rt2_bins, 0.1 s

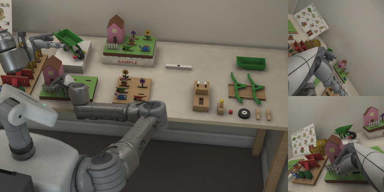R 635 230 61, -3 83 -56, 100 6 5, 0, tips 18 44 133, 18 57 135, 7 48 68, -11 47 60. L 575 131 374, 72 -66 -21, -60 -74 30, 104, tips 9 10 133, 25 -112 135, 6 -113 135, -11 -113 131. Base. Camera -623 -565 1358, 70 20 -69, 27 -96 -1

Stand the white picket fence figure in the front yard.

0 128 128 127 128 128 128 255 128 128 128 128 128 128 128 128 128 128 128 128 128 128 128 128 128 128 0 128 128 128 128 128 128 128 128 128 128 128 128 128 128 128
